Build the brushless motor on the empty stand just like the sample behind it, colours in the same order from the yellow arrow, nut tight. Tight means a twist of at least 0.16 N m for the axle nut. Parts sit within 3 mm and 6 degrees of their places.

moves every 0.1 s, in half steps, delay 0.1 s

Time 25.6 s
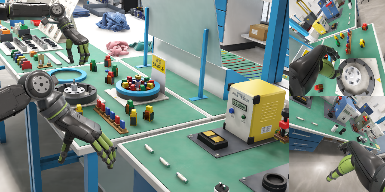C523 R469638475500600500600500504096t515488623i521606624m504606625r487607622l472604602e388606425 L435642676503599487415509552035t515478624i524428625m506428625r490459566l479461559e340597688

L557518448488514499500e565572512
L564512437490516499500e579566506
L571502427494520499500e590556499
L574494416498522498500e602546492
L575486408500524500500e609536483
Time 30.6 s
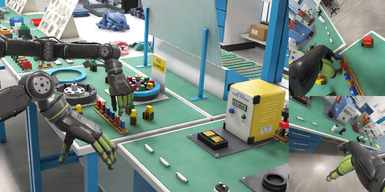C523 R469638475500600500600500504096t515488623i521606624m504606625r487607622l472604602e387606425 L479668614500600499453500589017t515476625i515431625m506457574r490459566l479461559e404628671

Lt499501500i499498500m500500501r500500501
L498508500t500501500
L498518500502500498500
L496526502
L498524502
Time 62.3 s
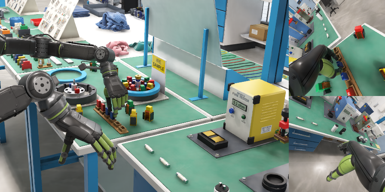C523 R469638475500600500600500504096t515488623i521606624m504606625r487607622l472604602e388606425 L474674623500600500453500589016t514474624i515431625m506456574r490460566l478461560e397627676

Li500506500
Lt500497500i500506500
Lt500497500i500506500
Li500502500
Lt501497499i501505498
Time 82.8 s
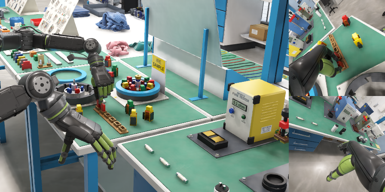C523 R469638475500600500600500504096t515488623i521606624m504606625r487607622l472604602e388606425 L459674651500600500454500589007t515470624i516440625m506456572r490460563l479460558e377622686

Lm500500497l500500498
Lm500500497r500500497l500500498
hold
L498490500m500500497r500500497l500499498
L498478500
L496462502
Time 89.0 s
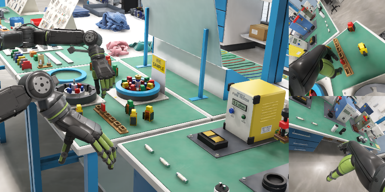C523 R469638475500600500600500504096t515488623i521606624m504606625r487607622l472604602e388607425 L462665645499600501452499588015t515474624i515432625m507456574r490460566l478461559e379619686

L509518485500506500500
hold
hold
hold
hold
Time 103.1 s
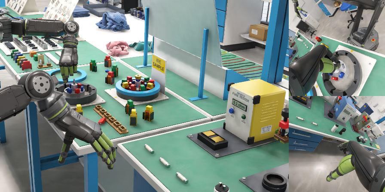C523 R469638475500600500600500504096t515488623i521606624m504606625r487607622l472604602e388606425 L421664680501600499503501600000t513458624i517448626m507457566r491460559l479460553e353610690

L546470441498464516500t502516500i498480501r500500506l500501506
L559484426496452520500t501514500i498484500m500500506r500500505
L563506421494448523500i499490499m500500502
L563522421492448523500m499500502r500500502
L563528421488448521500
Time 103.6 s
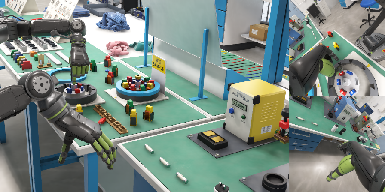C523 R469638475500600500600500504096t515488623i521606624m504606625r487607622l472604602e388606425 L433659664485599494468501595014t515473625i515432626m507457574r490460565l479461559e361613690

L563530421486446519500
L561528424486446518500
L561528422483446516500
L559530424481446514500
L557530424479446514500e525516491
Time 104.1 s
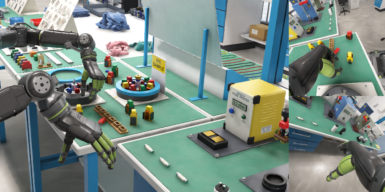C523 R469638475500600500600500504096t515488623i521606624m504606625r487607622l472604602e388606425 L449666642474592472427500569015t515475625i515432625m506457574r490460566l479461559e372620688

L557530426479448510500
L552528433481452508500
L537528448484464506500
L521524468490476501500
L509512485
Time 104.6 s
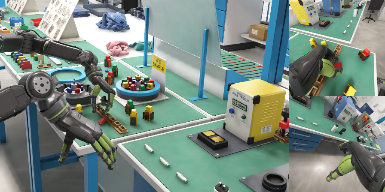C523 R469638475500600500600500504096t515488623i521606624m504606625r487607622l472604602e388606425 L463674622482583447405499532015t515475625i515432625m506457574r490460566l479461559e379625685

hold
L498500502500498500500
L498500502
hold
L498500502
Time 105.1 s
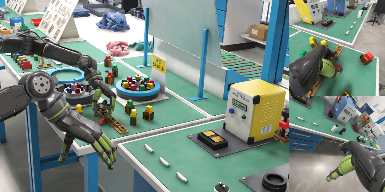C523 R469638475500600500600500504096t515488623i521606624m504606625r487607622l472604602e388606425 L464675620485582444404500526015t515475625i515432625m506457574r490460566l479461559e379626685

L496506504500498500500
L497512506500496500500
L496518504
L498520502
L500520500
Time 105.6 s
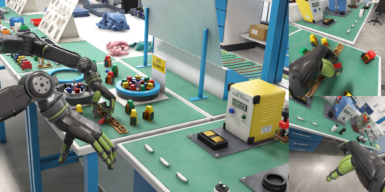C523 R469638475500600500600500504096t515488623i521606624m504606625r487607622l472604602e388606425 L464679621486582444403500525015t515475625i515432625m506457574r490460566l479461559e379627685

L500518500
L498514500
L498508500
Lr500499500
hold
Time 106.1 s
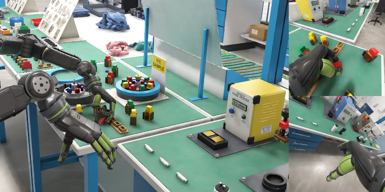C523 R469638475500600500600500504096t515488623i521606624m504606625r487607622l472604602e388606425 L464682621487582444403501525015t515475625i515432625m506457574r490460566l479461559e379628684

hold
Lt500494500i500503501
hold
Li500504500
Lt499495500i500507500
Lt499495500i500507500
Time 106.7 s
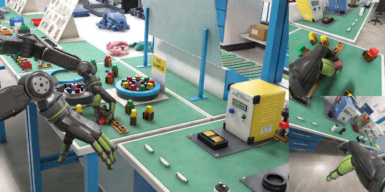C523 R469638475500600500600500504096t515488623i521606624m504606625r487607622l472604602e388606425 L464682621487582444403501525008t516469625i516435626m506457574r490460565l479461559e379628684

Lt500498499i500503499
Lt500493497i501507497m500500499l500500499
Lt501488496i502512495m500500497r500500497l501500497
Lt501485495i502514495
Lm500500497r500500497
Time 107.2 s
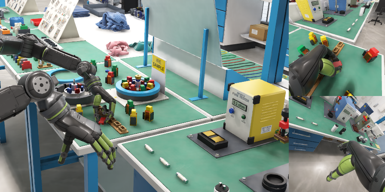C523 R469638475500600500600500504096t515488623i521606624m504606625r487607622l472604602e388606425 L464682621487582444403501525006t515468624i516438625m506456573r490460564l479461558e379628684

Lm500500497r500500497l501499497
Lm500500497
Lm500500497r500500497
L494502501m500500497r500500497l500500498
L492498501
L492492501498498502500m500500497r500499497l500500498
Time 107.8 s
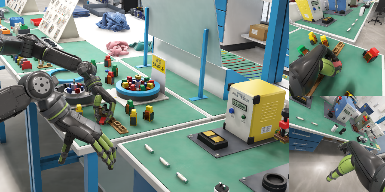C523 R469638475500600500600500504096t515488623i521606624m504606625r487607622l472604602e388606425 L464682621486582444403501525006t515468624i515438625m506456568r490460560l479460554e379628684

L496482500t501488496i502512496m500500497l500499498
L500478500502500498500t500492498i501507498r500499498
L500480498512504497500t500494499i501505499m500499498r500499499
L498484496522508496500l500499500
L497486492527512493500m500499500l500499501
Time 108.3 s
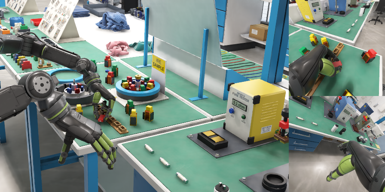C523 R469638475500600500600500504096t515488623i521606624m504606625r487607622l472604602e388606425 L463679621486584447403500525007t515468624i515437625m506456564r490459557l479459551e378626685

L497488492531512491500i501507498m500500501r499499501
L495488492535512488500
L495488492537514488500e518482498
L495492492539514486500e522482496
L495494490541516484500t501493498
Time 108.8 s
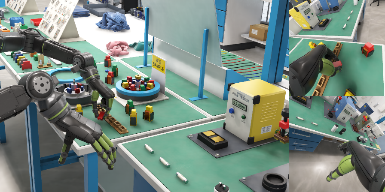C523 R469638475500600500600500504096t515488623i521606624m504606625r487607622l472604602e388606425 L463676620490597476407500536007t515468624i516437625m506455565r490458558l478458552e382622685

L493494491540516482500
L493496491542516482500
L493498491544516480500t501494498
L493500491542516478500t501492498i501508498
L491502493540516476500t501493498i500507498
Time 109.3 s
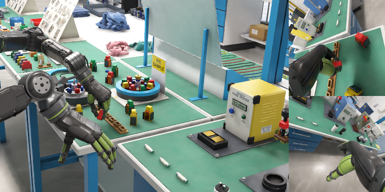C523 R469638475500600500600500504096t515488623i521606624m504606625r487607622l472604602e388606425 L462676619508599514413500549007t515468624i516437625m506455565r490458558l478458552e388621683

L491504493540518476500t501494498i500506498
L491506493538516476500
L491506493536514476500
L491506495534514475500
L494508497530514475500
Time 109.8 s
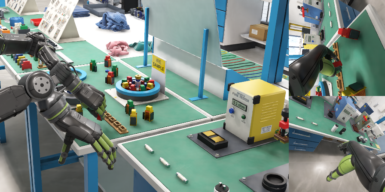C523 R469638475500600500600500504096t515488623i521606624m504606625r487607622l472604602e388606425 L461677618533583544421500561007t516468624i515437625m506455565r490458558l478458552e391626680

L494512497528514477500
L494512497526512479500
L494514497520510482500
L496514498515508486500e501512494
L498506500507504493500
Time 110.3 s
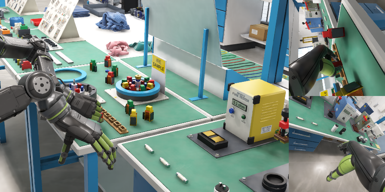C523 R469638475500600500600500504096t515488623i521606624m504606625r487607622l472604602e388606425 L461679617555562556428500570007t516468624i515437625m506455565r490458558l478458552e391632678

L498500502
hold
hold
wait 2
L498500504
hold
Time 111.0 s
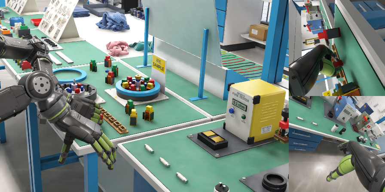C523 R469638475500600500600500504096t515488623i521606624m504606625r487607622l472604602e388606425 L461680617557559557430500571007t516468624i515437625m506455565r490458558l478458552e391632678

hold
hold
L498498500505500493500
L498500498509500491500
L496502498507500491500
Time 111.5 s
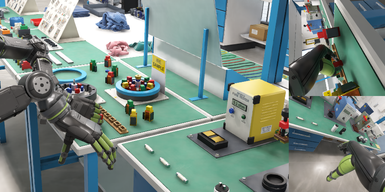C523 R469638475500600500600500504096t515488623i521606624m504606625r487607622l472604602e388606425 L461680618558557558429500571007t516468624i515437625m506455565r490458558l478458552e391633678

L496502500505500491500
L498502500
hold
Lt499494499
hold
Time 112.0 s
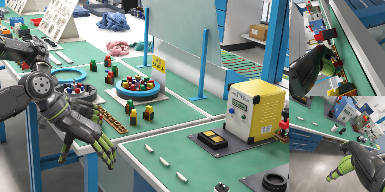C523 R469638475500600500600500504096t515488623i521606624m504606625r487607622l472604602e388606425 L461681617561551560429501571007t516468624i515437625m506455565r490458558l478458552e391635677

Lt500495499i501505499
Lt500498500i500502500
Lt501501500i500499500
Lt501503500i500497500
Lt501505500i500495500
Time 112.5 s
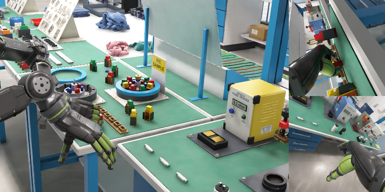C523 R469638475500600500600500504096t515488623i521606624m504606625r487607622l472604602e388606425 L461681617561551560429501571008t515469625i515437626m506455565r490458558l478458552e391635677

Lt500508500i500492500m500500502r500502503l500501502
Li499494500m500501507r500502504l501502505
Lt499504500i500497500r500501503
Lm500502505r500500502l500500503
Lm500501503r500500502l500500502
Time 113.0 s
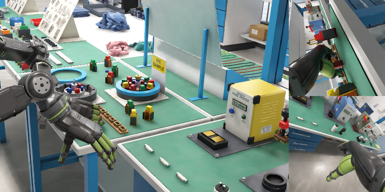C523 R469638475500600500600500504096t515488623i521606624m504606625r487607622l472604602e388606425 L461681617561551560429501571020t516477624i515428625m506456570r490459562l479460556e391635677

Lm500500502l500500502
Lm500499502r500500502l501501502
Lr500500502
L500494502491500509500r500500502
L502488504480500518500
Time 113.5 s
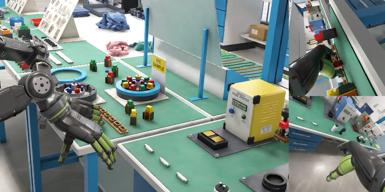C523 R469638475500600500600500504096t515488623i521606624m504606625r487607622l472604602e388606425 L461681617561551560429501571020t515478624i515428626m506457574r490459564l479461559e391635677

L503484506476500522500
L503484506474500525500
L502486504474500525500
L503488506474500525500
L503488506474500525500
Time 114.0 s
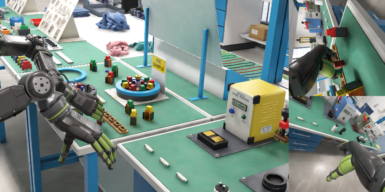C523 R469638475500600500600500504096t515488623i521606624m504606625r487607622l472604602e388606425 L461678618548574548429501571020t515478624i515428626m506457574r490459565l479461559e389627681

L503488506474500523500
L503490506474500523500
L503490506474500525500
L505492506474500525500e499470506
L504492504474500525500
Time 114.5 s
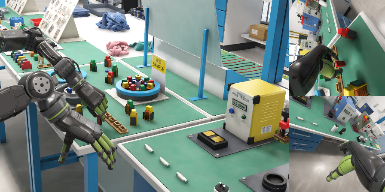C523 R469638475500600500600500504096t515488623i521606624m504606625r487607622l472604602e388606425 L461677618529591529430500571020t515478624i515428626m506457574r490459566l479461559e386620683

L502494504474500525500
L503494506474500525500
L503496506474500525500
L502496504476500522500
L500496502485500514500
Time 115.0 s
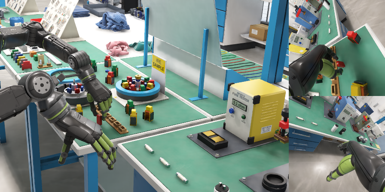C523 R469638475500600500600500504096t515488623i521606624m504606625r487607622l472604602e388606425 L462676619507600507430500571020t515478624i515428626m506457574r490459566l479461559e387615684

hold
hold
hold
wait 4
Lt500495500i500505500
hold
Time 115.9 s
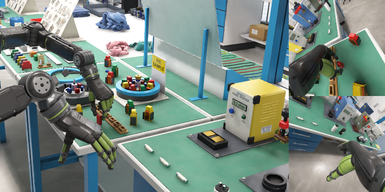C523 R469638475500600500600500504096t515488623i521606624m504606625r487607622l472604602e388606425 L462676618500600500430500571020t515478624i515428626m506457574r490459566l479461559e387615684

Lt500495500i500505500
Lt500495500i500506500
Lt500496500i500505500
Lt500496500i500506500
Lt500496500i500506500
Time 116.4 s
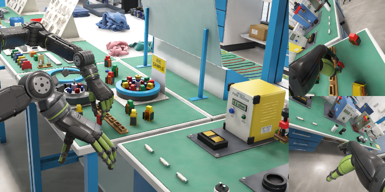C523 R469638475500600500600500504096t515488623i521606624m504606625r487607622l472604602e388606425 L462676618500600500430500571009t515471625i516436626m506456574r490459566l479461559e387615684

Lt500498499i500503499
Lt500493498i501507498m500500499r500500499l500500499
L498500500t501489496i502510496m500500497r500500497l500500497
Lt501487496i502511496l501500497
Li502512496m500500497r500500497
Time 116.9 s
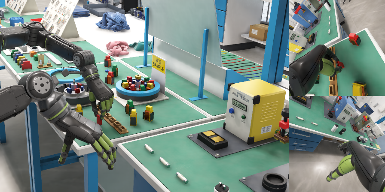C523 R469638475500600500600500504096t515488623i521606624m504606625r487607622l472604602e388606425 L462676618500600501430500571007t515469624i516439626m506456573r490459564l479461558e387615684

Lt501488497m500500497r500500497l501499497
Lm500500497
Lm500500497r500500497
L498490500m500500497r500499497l500500498
L498478500
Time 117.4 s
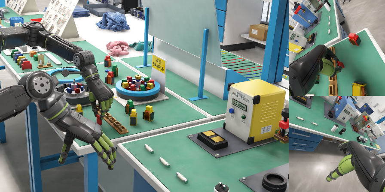C523 R469638475500600500600500504096t515488623i521606624m504606625r487607622l472604602e388606425 L462676618500600500430500571006t515469624i516439625m506456568r490460560l479460554e387615684

L493466509500504500500m500500497r500499497l500500498
L482462522500508500500
L468464543500516500500m500500497r500499498l500499499
L454468565498524500500
L446470580498530500500
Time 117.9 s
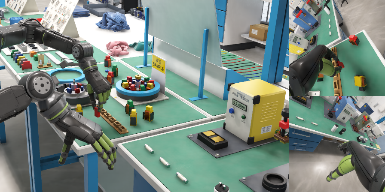C523 R469638475500600500600500504096t515488623i521606624m504606625r487607622l472604602e388606425 L458668623500600501435500576006t515469624i516439625m507456564r490458557l479460552e382612686

L442472582500532500500m500499499r500499499l500499499
L442472582500532500500
L442474582500532502500
L442474584500532502500
L442474582500532502500
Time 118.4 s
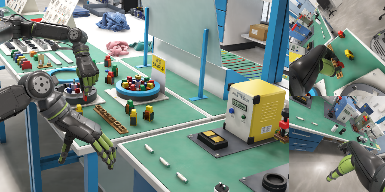C523 R469638475500600500600500504096t515488623i521606624m504606625r487607622l472604602e388606425 L444661645501600500459501591007t515469624i516439625m507455563r490457556l478458551e364610690

L442474584500532502500
L442474584500532502500
L444476582500532502500
L444480580500532502500
L451500571502528502500
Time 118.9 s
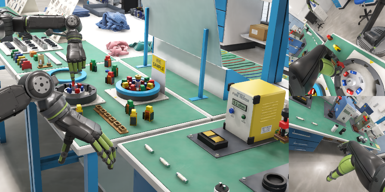C523 R469638475500600500600500504096t515488623i521606624m504606625r487607622l472604602e388606425 L429654667502600499487501599007t515469624i516439625m507455563r490457555l478458551e355608690

L461526556502520502500
L475544535500514502500
L487550515
L496538504
L500518500
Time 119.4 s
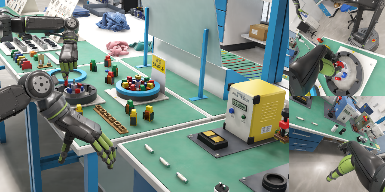C523 R469638475500600500600500504096t515488623i521606624m504606625r487607622l472604602e388606425 L421661680501600499504501600007t515469624i516439625m507455563r490457555l478458551e353609690

hold
hold
hold
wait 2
L502496500
hold
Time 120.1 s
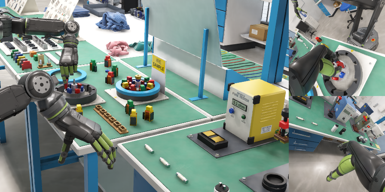C523 R469638475500600500600500504096t515488623i521606624m504606625r487607622l472604602e388606425 L421664680501600499504501600007t515469624i516439625m507455563r490457555l478458551e353609690

hold
hold
L500502498
L500508498500498498500
L500514500
L498516500
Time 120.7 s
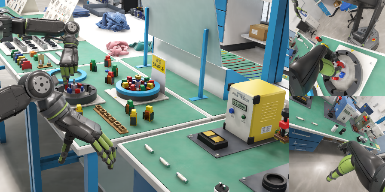C523 R469638475500600500600500504096t515488623i521606624m504606625r487607622l472604602e388606425 L422665680502600499503501600007t515469624i516439625m507455563r490457555l478458551e353609690

L500518500
L500520498500498500500
L500520498
L500516498500498500500
L500508500
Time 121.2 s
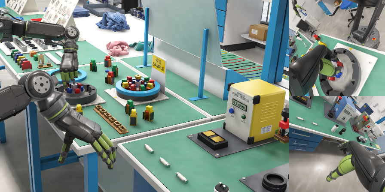C523 R469638475500600500600500504096t515488623i521606624m504606625r487607622l472604602e388606425 L421670680502600499502501600007t515469624i516439625m507455563r490457555l478458551e353610690

hold
hold
Lt501494499i500506499
Lt501500500i500501500
Lt500502500i500498500
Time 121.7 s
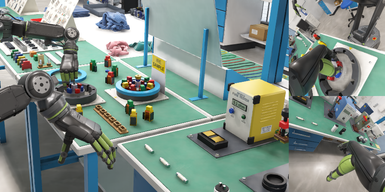C523 R469638475500600500600500504096t515488623i521606624m504606625r487607622l472604602e388606425 L421671680502600499501501600007t515469624i515439626m507455563r490457555l478458551e354610690

Lt500504500i500496500
Lt500504500i500496500
hold
Li500498500m500501505r500501504l500501504
Li500498500m500501506l500501503
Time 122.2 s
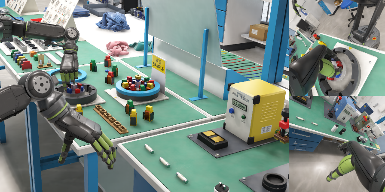C523 R469638475500600500600500504096t515488623i521606624m504606625r487607622l472604602e388606425 L421671680502600499501501600014t515474624i516434626m507455563r490457556l478458551e354610690

Lm500500506r500502507l501502506
Lm500500503r500501503l500501502
L500496498m500500502l500500502
L500494500m500500502r500500503l500500502
L500490500r500500502
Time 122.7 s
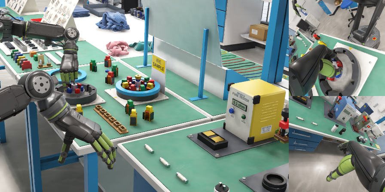C523 R469638475500600500600500504096t515488623i521606624m504606625r487607622l472604602e388606425 L421671680502600499501501600015t515474624i516432626m507456569r490459562l478460556e353610690

L500482500m500500502r500500502
L500470496m500500502r500500502l501500502
L503458492
L509454473500502500500m499500502
L521460446500504500500r500500501l500501501
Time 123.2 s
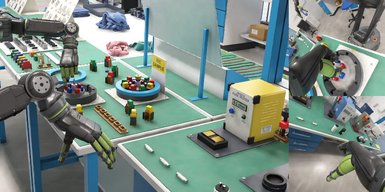C523 R469638475500600500600500504096t515488623i521606624m504606625r487607622l472604602e388606425 L422664679502600499501501600015t515474624i516432626m507456572r490459565l479460559e353609690

L530474423500506500500m500500502
L537488408500506500500
L539498404500506502500m500500501
L538502402500506500500
L538502402500506500500
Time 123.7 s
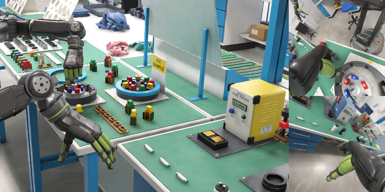C523 R469638475500600500600500504096t515488623i521606624m504606625r487607622l472604602e388606425 L430659656501600500507500600015t515474624i516432626m506456574r490459566l479461560e360610690

L538502402500506500500e563510492
L538500402500506500500e565504489
L538500402500506500500
L538502402498506500500
L536502402498506500500
